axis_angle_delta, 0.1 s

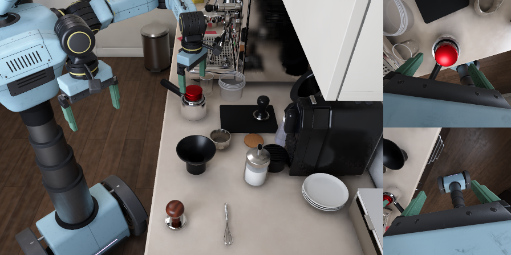R 421 31 1188, 0 0 -100, 0 -100 0, 110. L 338 435 1053, 0 0 -100, 22 -98 1, 110. Camera 1063 -236 1721, -55 50 -67, 68 73 -2

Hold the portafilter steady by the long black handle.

left position: 0.0 -0.1 -0.1; rotation: -0.05 -0.39 -0.92 0.1
